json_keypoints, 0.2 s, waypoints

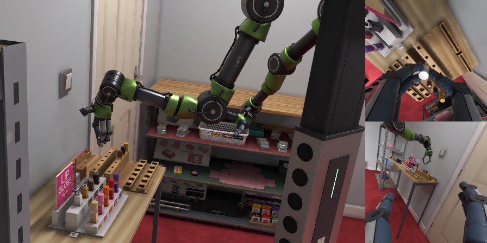R 470 -91 113, -3 100 2, 90 2 43, 126, tips 0 -75 146, 12 74 147, -12 74 147. L 427 595 154, 0 0 -100, 100 -1 0, 7, tips 0 11 144, 12 -14 146, -12 -12 146. Base. Camera -835 1248 705, 74 -60 -31, -61 -79 10
{"right": {"points": [473.5, -211.2, 110.9, 403.5, -92.9, 81.5, 535.6, -89.6, 144.0], "thumb": [0.0, -74.9, 145.6], "index": [11.5, 73.7, 146.7], "middle": [-11.5, 73.7, 146.7]}, "left": {"points": [426.3, 594.5, 274.1, 440.4, 594.9, 154.2, 413.2, 595.1, 154.1], "thumb": [0.0, 11.4, 144.0], "index": [11.5, -13.5, 146.4], "middle": [-11.5, -12.2, 146.2]}, "base": [0.0, 0.0, 0.000]}

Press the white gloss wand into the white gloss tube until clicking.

{"right": {"points": [473.2, -210.7, 111.1, 403.2, -92.5, 81.7, 535.3, -89.1, 144.2], "index": [11.5, 73.6, 146.8], "middle": [-11.5, 73.6, 146.8]}, "left": {"points": [378.1, 633.9, 285.3, 386.9, 633.8, 165.2, 367.0, 634.9, 165.4], "thumb": [0.0, -8.5, 133.2], "index": [11.5, 4.4, 138.4], "middle": [-11.5, 4.8, 138.5]}, "base": [0.0, 0.1, 0.000]}
